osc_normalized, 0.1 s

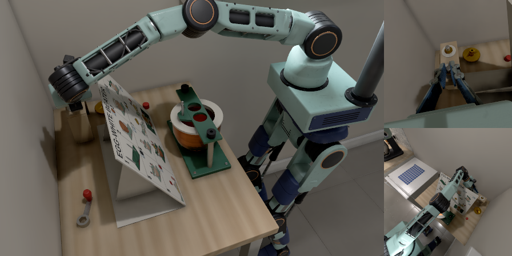R 756 -109 156, 17 -71 -68, -97 -23 0, 13. Base. Camera 574 720 758, -17 -70 -69, -97 24 0

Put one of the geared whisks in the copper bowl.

[0.000, 0.000, 0.048, 0.000, 0.000, 0.000, 1.00, 0.000, 0.000, 0.000]
